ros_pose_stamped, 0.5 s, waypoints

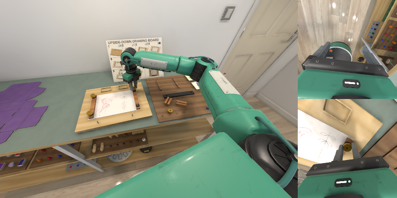R 643 -142 61, 0 0 -100, 50 -87 0, 27. L 200 603 44, 0 -1 -100, 98 -19 0, 110. Base. Head -23 46. Camera 128 -30 485, 64 -28 -72, -39 -92 0
right_pose: {position: {x: 0.6434, y: -0.1415, z: 0.0614}, orientation: {x: 0.966, y: 0.257, z: -0.002, w: 0.001}}
right_gripper: {position: 0.0275}
left_pose: {position: {x: 0.1998, y: 0.6027, z: 0.0436}, orientation: {x: 0.771, y: 0.637, z: -0.005, w: 0.005}}
left_gripper: {position: 0.1100}
base: {forward: 0.0000, left: 0.0000, turn_left: 0.000}
head: {pan: -0.404, tilt: 0.797}

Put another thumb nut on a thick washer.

right_pose: {position: {x: 0.6430, y: -0.1411, z: 0.0587}, orientation: {x: 0.988, y: 0.153, z: -0.002, w: 0.001}}
right_gripper: {position: 0.0000}
left_pose: {position: {x: 0.1996, y: 0.6026, z: 0.0438}, orientation: {x: 0.771, y: 0.637, z: -0.004, w: 0.005}}
